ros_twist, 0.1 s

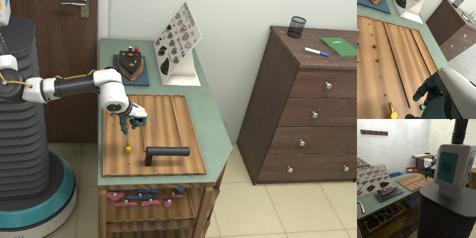R 481 -479 125, 0 1 -100, 78 63 1, 14, tips 15 26 124, 15 67 126, 7 44 75, -10 40 66, -22 39 60. Base. Camera 293 -1477 979, 27 74 -61, 96 -24 13

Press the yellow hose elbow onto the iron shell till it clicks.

twist: {linear: {x: 0.000, y: 0.000, z: 0.000}, angular: {x: 0.00, y: 0.00, z: 0.00}}
gripper: {position: 0.014}
thumb: {thumb_x: 0.000, thumb_y: 0.000, thumb_z: 0.000}
index: {index_x: 0.000, index_y: 0.000, index_z: 0.000}
middle: {middle_x: 0.000, middle_y: 0.000, middle_z: 0.000}
ring: {ring_x: 0.000, ring_y: 0.000, ring_z: 0.000}
little: {little_x: 0.000, little_y: 0.000, little_z: 0.000}
cmd_vel: {linear: {x: 0.000, y: 0.000}, angular: {z: 0.00}}
